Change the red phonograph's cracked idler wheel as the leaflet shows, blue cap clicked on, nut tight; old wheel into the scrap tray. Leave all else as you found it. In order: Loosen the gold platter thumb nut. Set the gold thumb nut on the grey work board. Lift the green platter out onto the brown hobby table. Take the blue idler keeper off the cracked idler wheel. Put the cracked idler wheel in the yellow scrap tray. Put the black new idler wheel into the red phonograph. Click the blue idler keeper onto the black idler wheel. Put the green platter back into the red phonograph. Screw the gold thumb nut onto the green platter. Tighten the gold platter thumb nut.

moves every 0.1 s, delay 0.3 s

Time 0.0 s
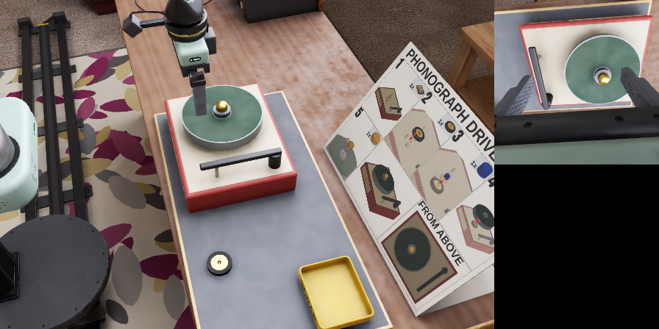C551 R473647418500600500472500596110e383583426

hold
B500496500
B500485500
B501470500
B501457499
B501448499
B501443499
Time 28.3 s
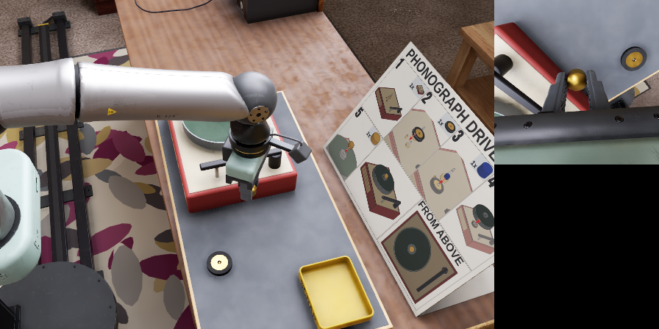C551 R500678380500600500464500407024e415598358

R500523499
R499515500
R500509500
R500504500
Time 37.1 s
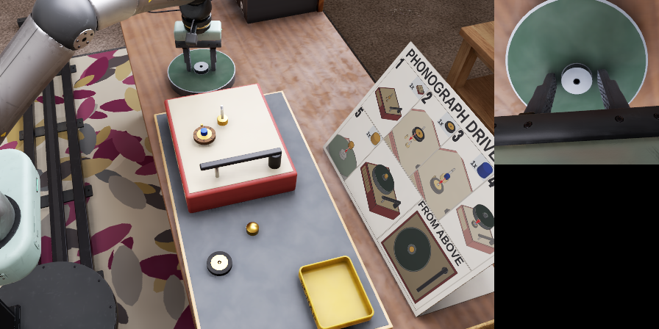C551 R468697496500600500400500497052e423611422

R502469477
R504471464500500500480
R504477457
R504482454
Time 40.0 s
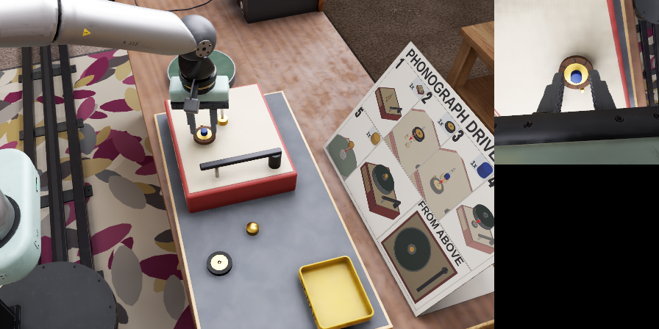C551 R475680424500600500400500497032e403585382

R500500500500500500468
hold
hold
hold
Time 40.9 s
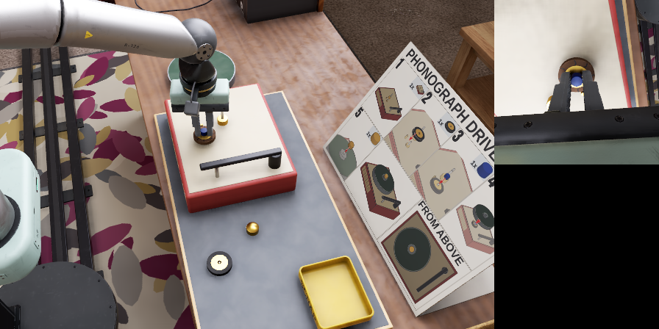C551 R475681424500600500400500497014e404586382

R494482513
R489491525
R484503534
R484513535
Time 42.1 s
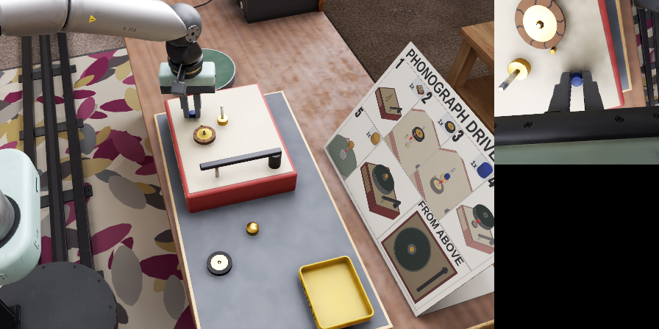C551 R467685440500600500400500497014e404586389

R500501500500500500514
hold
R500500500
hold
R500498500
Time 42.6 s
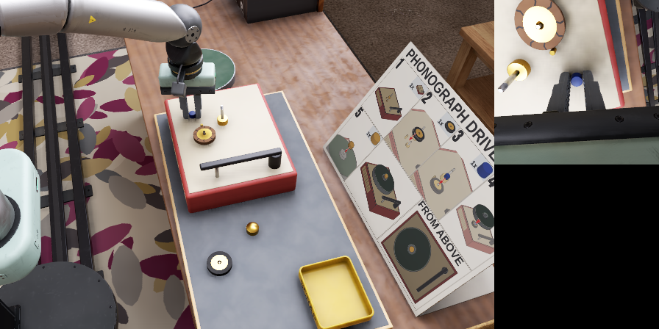C551 R467685440500600500400500497028e404586389

R500490500
R501480500
R502470497
R504465492499500500536
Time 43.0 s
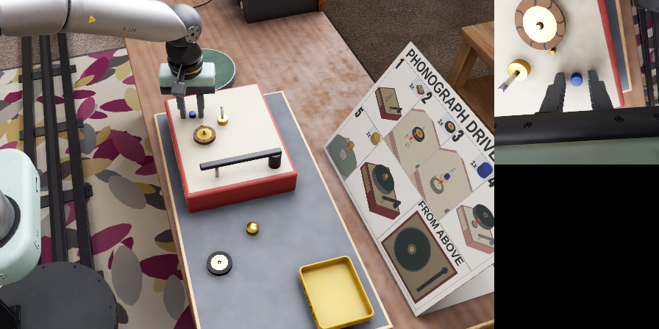C551 R467684440500600500400500497028e404586389

R508471481
R513483471
R514497468
R513507474
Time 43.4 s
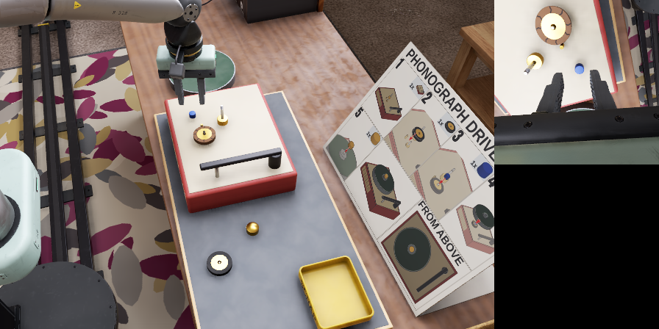C551 R469671438500600500400500497049e400584388

R508511483
R503511492
R501506498500500500500
R501502499
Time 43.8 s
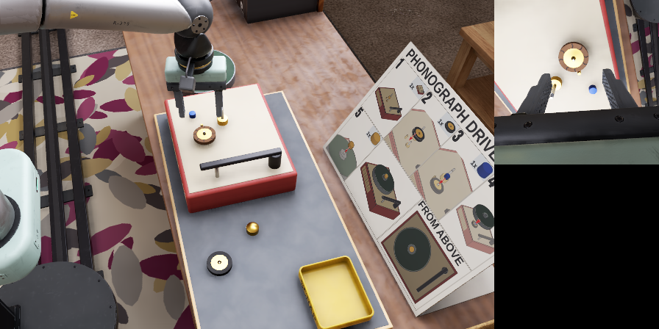C551 R475670425500600500400500497064e399583384

hold
hold
R500509500
R500518500
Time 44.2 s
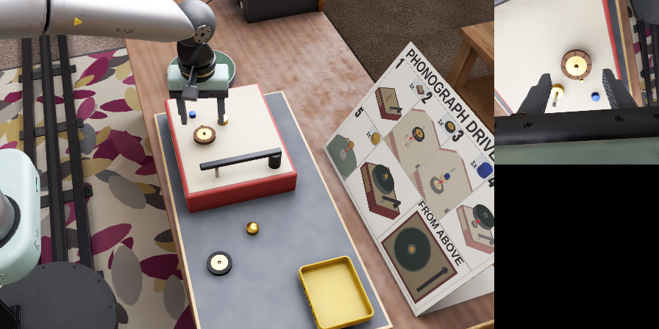C551 R475673424500600500400500497064e400584383

R500521500
R500520500
R500516500
R500510500e505503496
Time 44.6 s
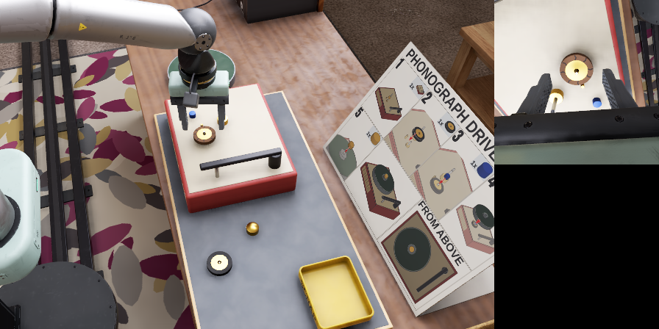C551 R475678424500600500400500497064e402585383

hold
R500501500
hold
R500500500500500500460
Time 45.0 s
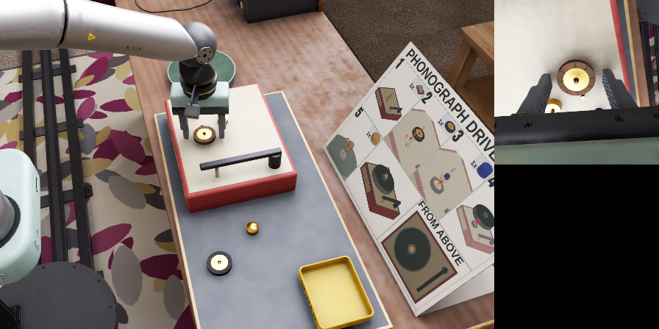C551 R475684424500600500400500497064e405586383

R500500500500500500460
R500500500500500500460
R500500500500500500490
R500500500500500500490
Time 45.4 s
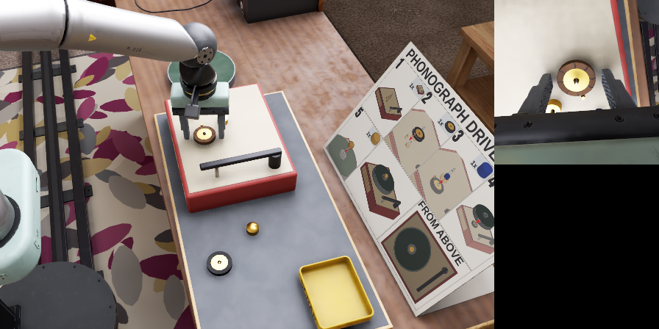C551 R475684424500600500400500497048e405586382

R500500500500500500490
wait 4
R500490500
R500480500
R500474499
R502470497500501500500
R508464490500505500500
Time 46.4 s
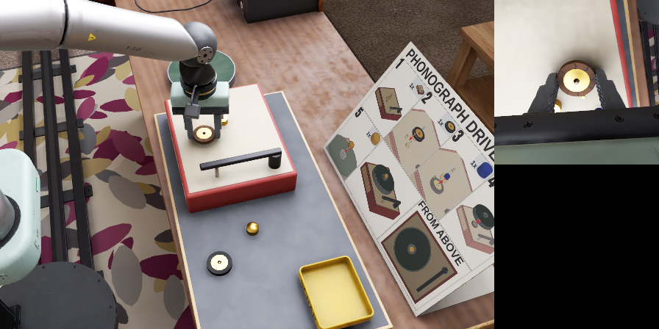C551 R475682424500600500400500497046e404586382

R515463480500510500500
R523477468500515500500
R528495460500519500500
R531508457500520500500
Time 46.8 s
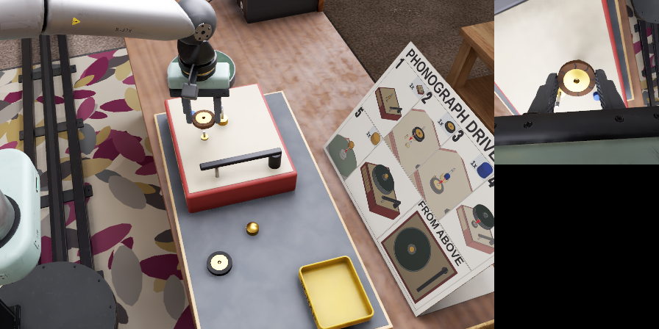C551 R477668422500600500400500501046e400584382

R531513456500520499500
R531515457500520498500
R531515458500520498500
R531515457500520498500
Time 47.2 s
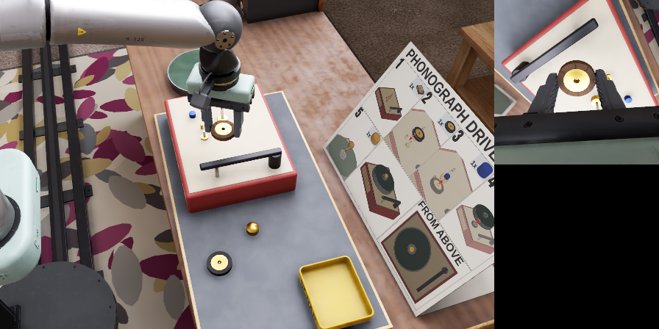C551 R488664406500600500404500527046e404586378

R530515457500520498500
R530515458500520498500
R531515458500520498500
R531515457500520498500
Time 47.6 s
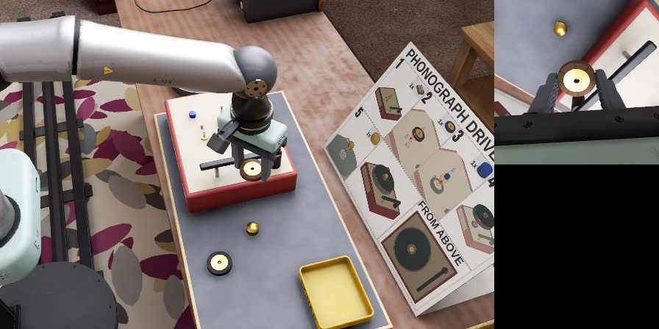C551 R502671387502600500417502555046e414593373

R530515457500520498500
R530515457500520498500
R530516458500519498500
R528517461501518498500
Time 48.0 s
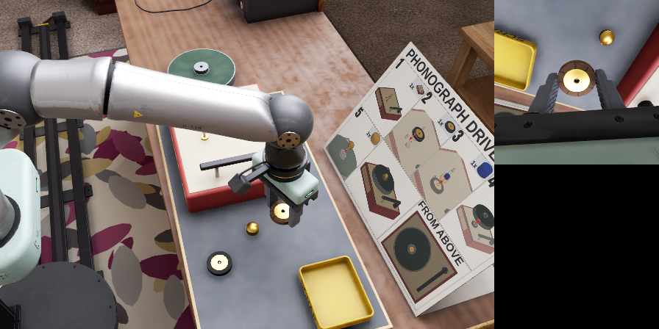C551 R516677368504600499438503578046e424603368

R524518467501516498500
R516516478500510499500
R509513488499505500500
R504507495
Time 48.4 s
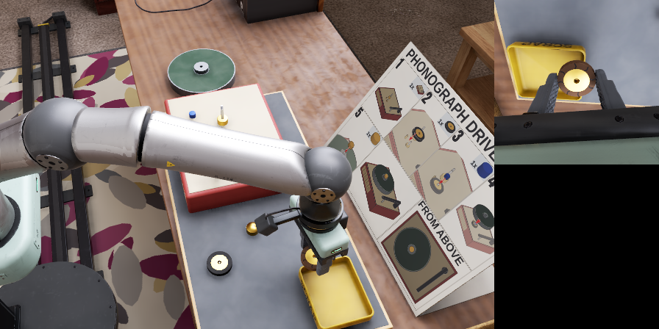C551 R529684349506600499464503593046e436619363

R501503499500501499500
hold
hold
R501508499500501501500
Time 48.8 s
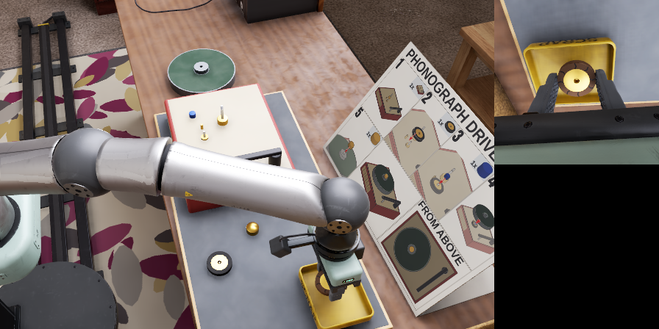C551 R534690343506600498474504596046e441629361

R500516498501502501500
R500519498
R500515499500501501500
R500512500
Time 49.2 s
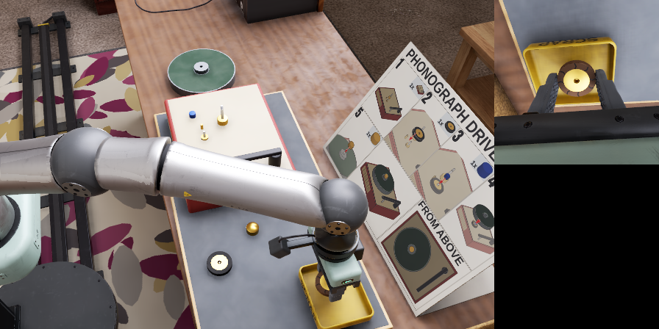C551 R534691343507600498475504597046e441629361

R500508500
hold
R500501500
hold
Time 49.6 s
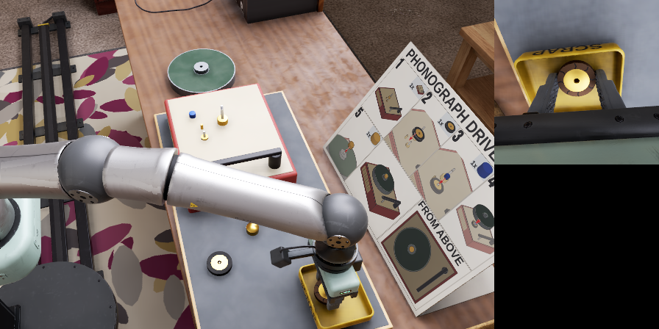C551 R534698342505600499476503597046e442632360

hold
R500501500500500500510
hold
hold
hold
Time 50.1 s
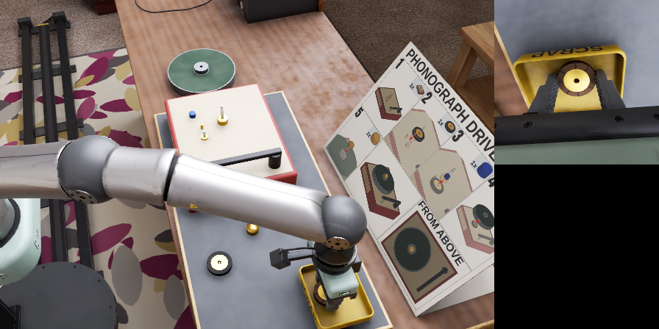C551 R534699342505600498476503597046e442632360

R500494500
R500484500500500499500
R494477502500494499500
R482477506500485501500
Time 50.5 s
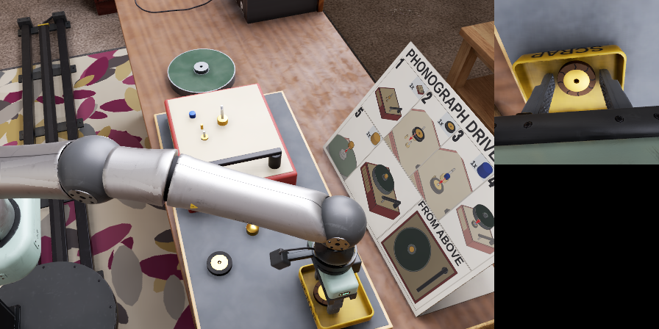C551 R534699342505600499476503597056e442632360

R470482510499476503500e475460495
R460491513499468503500
R454497515499464502508
R452499516499463502500
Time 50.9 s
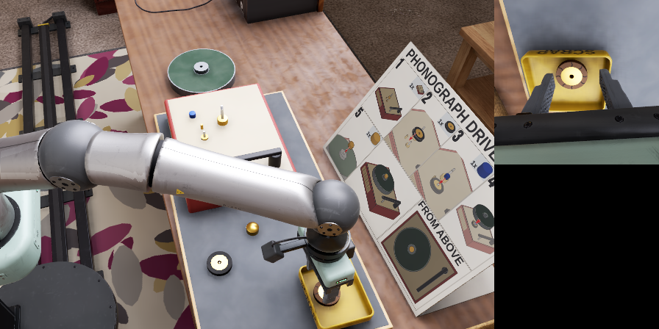C551 R529690344505600499461503592056e438624360

R453500516500462502500
R453501515500462502500
R455501514500465502500
R460501513500468502500
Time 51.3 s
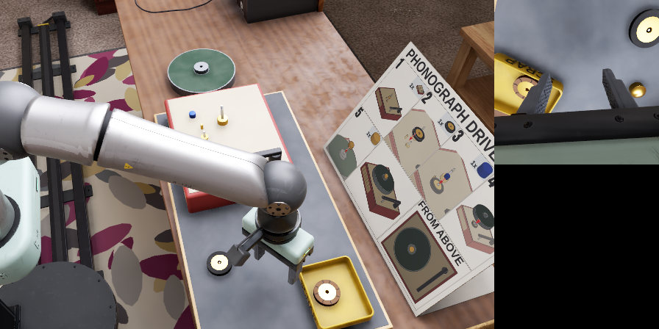C551 R509689350503600499419503558064e423605358

R469501510500475502500
R478500507500483502500
R488500504501490501500
hold
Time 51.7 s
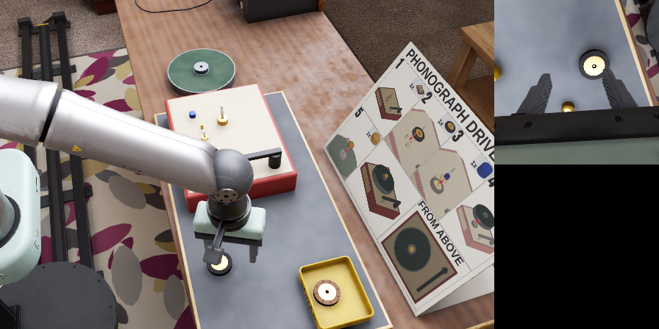C551 R490689356501600499400501510064e408593357

hold
hold
R500500500
R500505500
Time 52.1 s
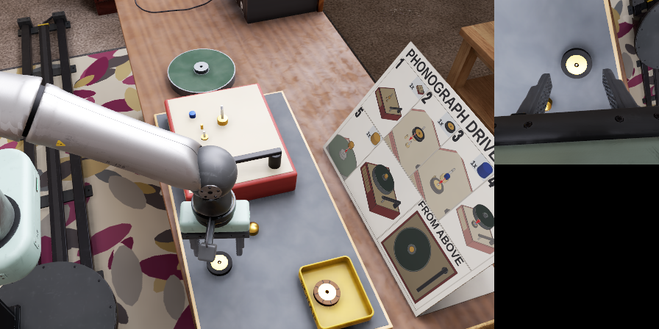C551 R485689358500600500400500497064e404590357

R499514499
R499520498
R500521499
R500518500
R500513500
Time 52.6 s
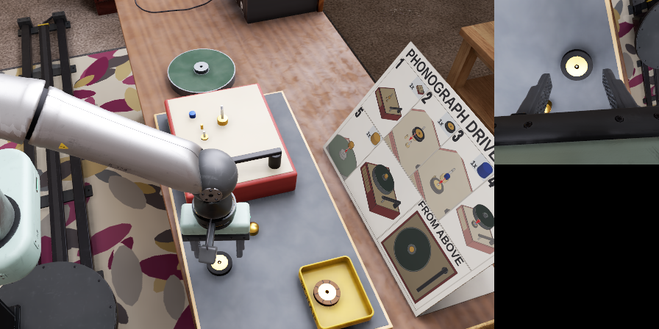C551 R485692358500600500400500497064e405591357

R500507500
hold
R500500500
R500500500500500500460
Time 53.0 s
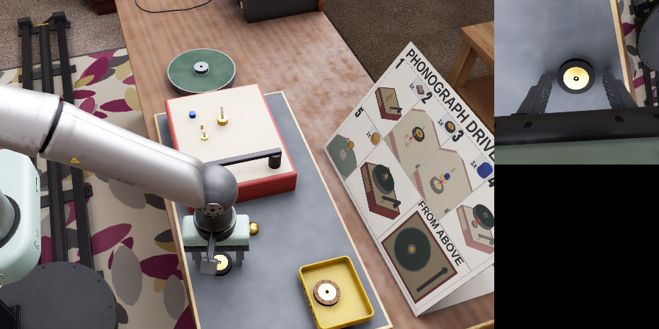C551 R485700357500600500400500497064e408593355

R500500500500500500460
R500500500500500500460
R500500500500500500490
R500500500500500500490
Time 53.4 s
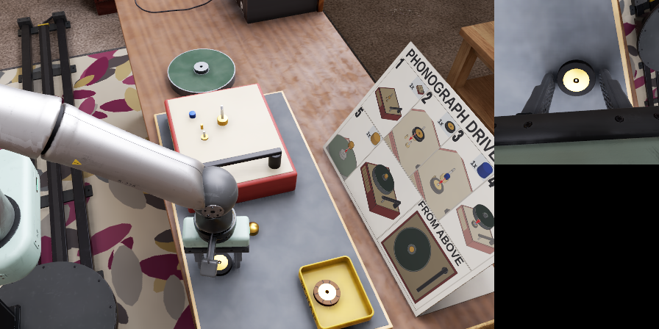C551 R485700357500600500400500497047e408594355

R500500500500500500490
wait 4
R500491500
R500480500
R500470501
R500464503
R499457508
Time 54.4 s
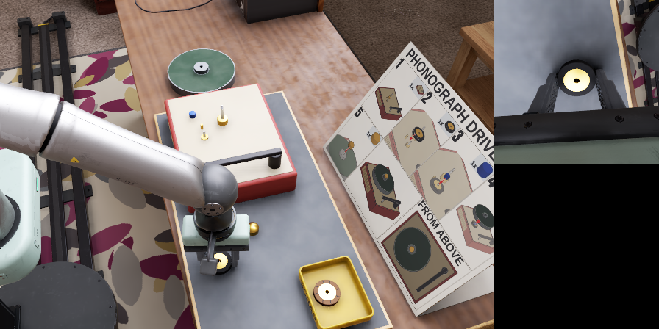C551 R485698357500600500400500497046e408593355

R498454514
R496459526
R494467536
R494480545e492493515
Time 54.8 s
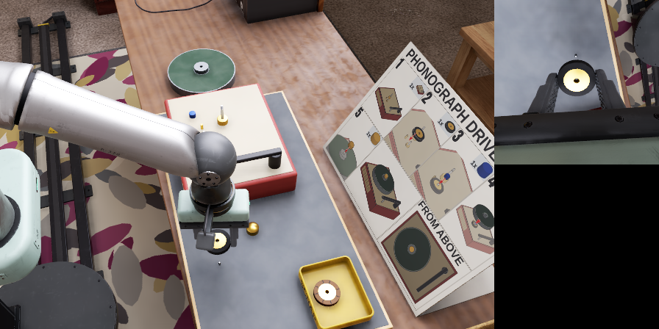C551 R485680360500600500400500497046e402588359

R493491550e496496514
R493497552e498497515
R492498552
R493499551500500500500
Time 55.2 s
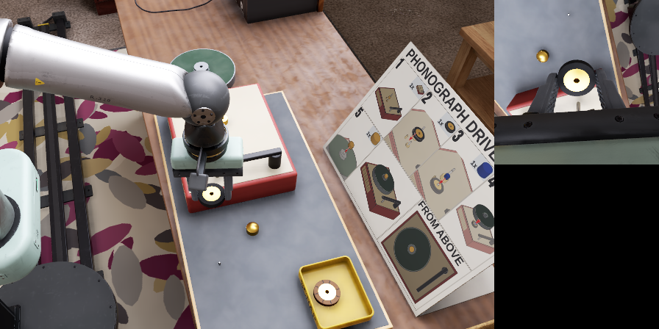C551 R482668377500600500400500497046e396584366

R493499552
R492500552
R492504550
R494512543
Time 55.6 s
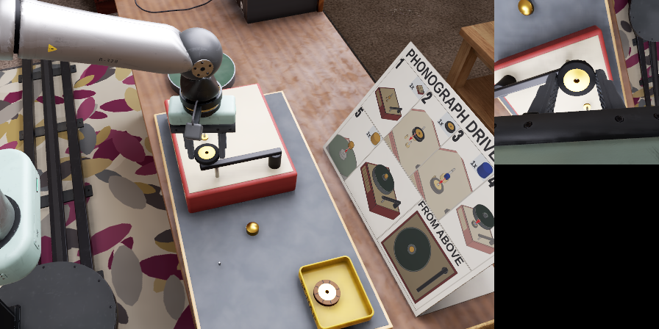C551 R479667400500600500400500497046e396583373

R496519534
R497520520
R499516508
R500509502
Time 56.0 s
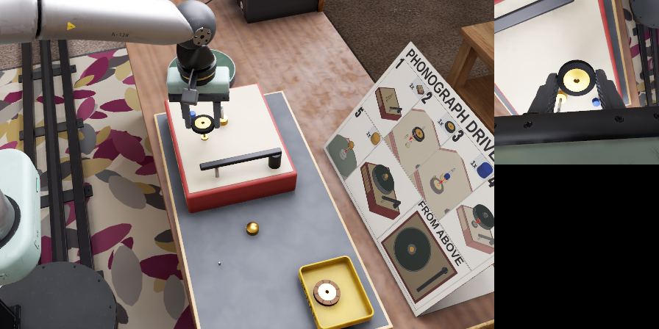C551 R476671420500600500400500497046e399584379

hold
hold
hold
R500503500
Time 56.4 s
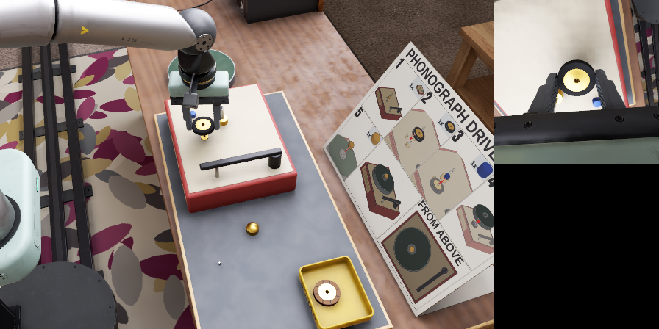C551 R475677424500600500400500497046e403585381

R500507500
R500509500
R500509500
R501509500
R500508500
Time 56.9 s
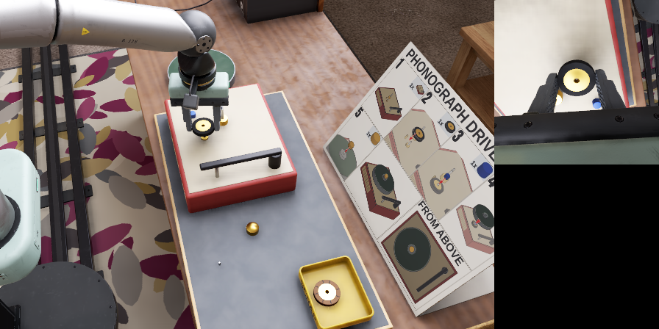C551 R475678424500600500400500497046e403586381

R500508500
R500507499
hold
R500501500
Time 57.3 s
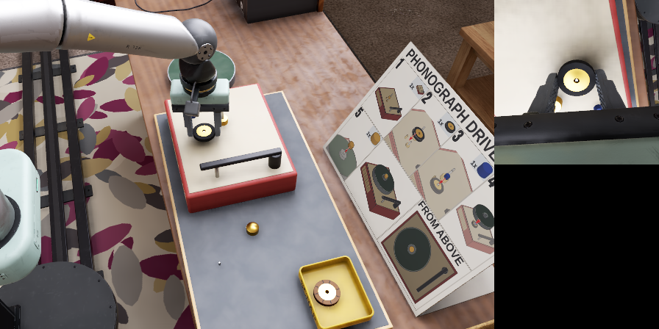C551 R475682424500600500400500497046e405586381

hold
hold
R500501500500500500514
hold
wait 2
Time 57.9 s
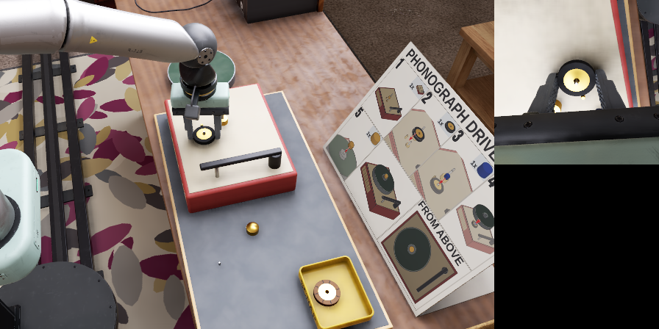C551 R475684424500600500400500497046e405587381

R500494500
R500485500
R499477502
R498471506
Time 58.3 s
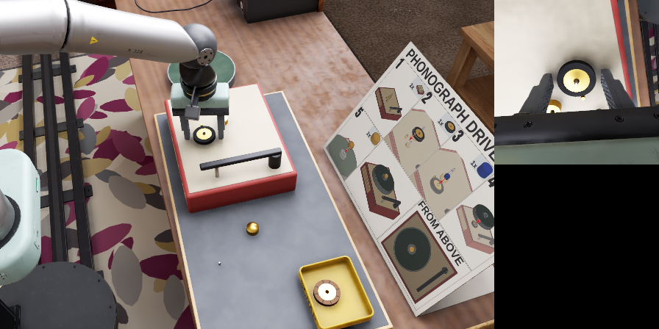C551 R475684424500600500400500497060e405587381

R494471515
R487479527
R485491532500500500472
R486503529e503501507
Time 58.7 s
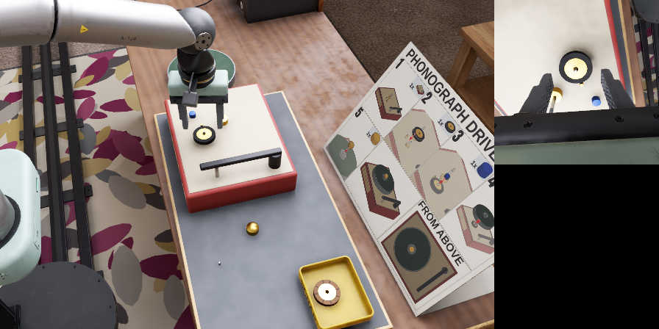C551 R475675425500600500400500498060e402585382

R490510521
R495511510
R498508504
R500504501
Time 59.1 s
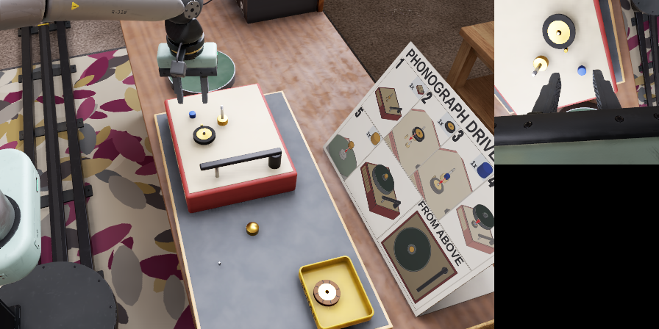C551 R469670438500600500400500497032e400584385

hold
hold
R500509500
R500518500
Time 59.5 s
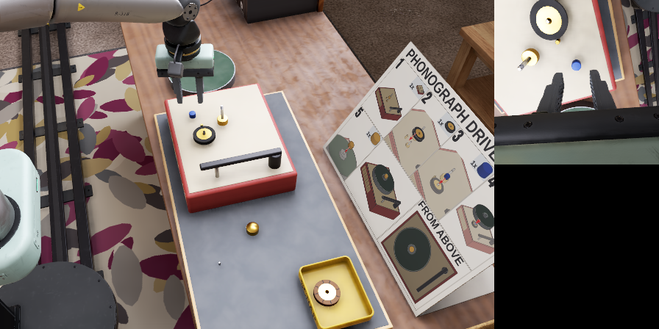C551 R467673440500600500400500497032e401585386

R500522500
R500521500
R500516500
R500510500
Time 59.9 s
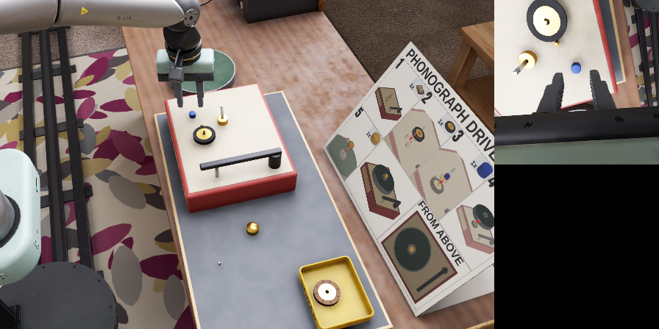C551 R467677440500600500400500497032e403585386

hold
R500501500
R500500500500500500468
hold
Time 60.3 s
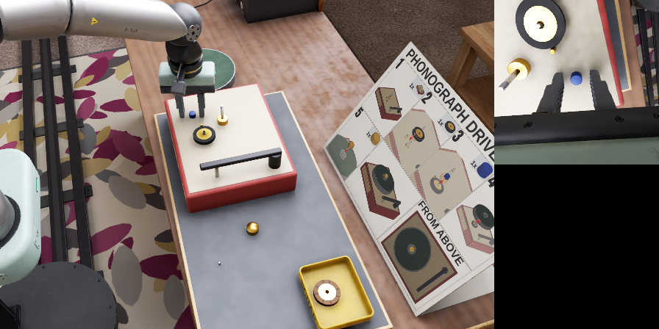C551 R467684440500600500400500497032e406587387

hold
hold
hold
hold
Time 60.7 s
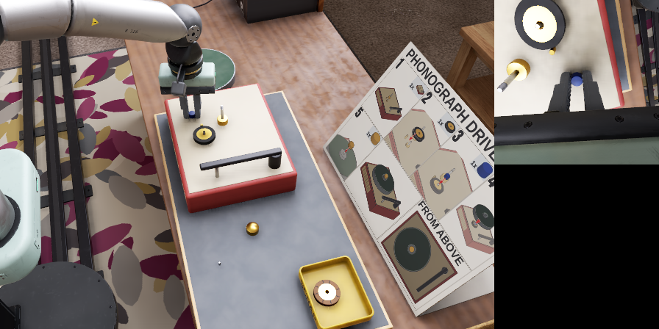C551 R467685440500600500400500497014e406587387

R500492500
R501483497
R506480487
R512483475
R514491469
R513497471
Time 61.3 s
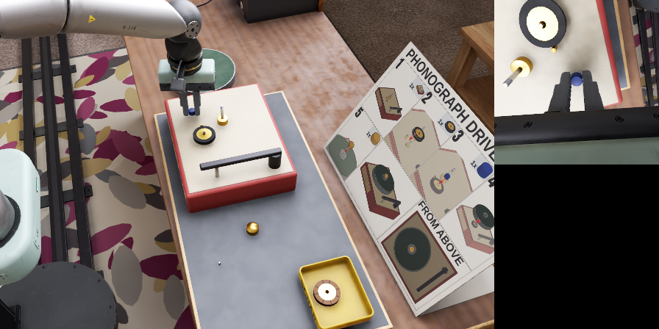C551 R467681440500600500400500497014e404586386

R511500478
R507500485
R503500493
hold
